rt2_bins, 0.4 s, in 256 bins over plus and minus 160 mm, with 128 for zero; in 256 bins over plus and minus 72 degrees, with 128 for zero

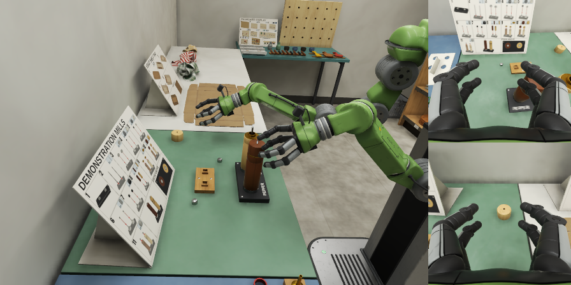R 794 -291 933, 91 3 -42, 4 -100 0, 71, tips 18 -44 146, 18 43 146, -18 43 147, -18 -43 147. L 607 144 1042, 86 -9 -50, -11 -99 0, 71, tips 18 44 147, 18 -43 147, -18 -43 147, -18 43 147. Base. Camera 787 821 1480, -4 -85 -52, -100 2 5

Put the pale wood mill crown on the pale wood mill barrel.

0 183 122 95 128 127 124 110 128 128 128 128 128 128 128 128 128 128 128 128 154 192 115 127 124 129 111 128 128 128 128 128 128 128 128 128 128 128 128 128 128 128
